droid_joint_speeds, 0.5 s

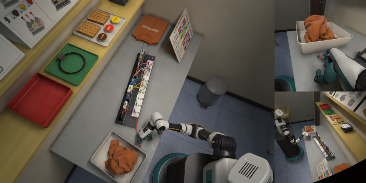R joints 10 25 116 59 -87 1, 433 -187 23, -21 40 -89, 88 47 0, 22, tips 17 23 107, 16 77 110, 6 43 74, -10 40 66, -22 39 60. Torso joints 316. Base. Camera 471 79 1352, 7 -45 -89, -98 -19 2

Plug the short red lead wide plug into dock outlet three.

[0.22, -0.27, -0.21, -0.21, -0.15, -0.10, 0.82, -0.001, -0.001, 0.001, 0.003, -0.018, 0.000, 0.000, 0.000, 0.000, 0.000, 0.000, 0.000, 0.000, 0.000, 0.000, 0.000, 0.000, 0.000, 0.000]
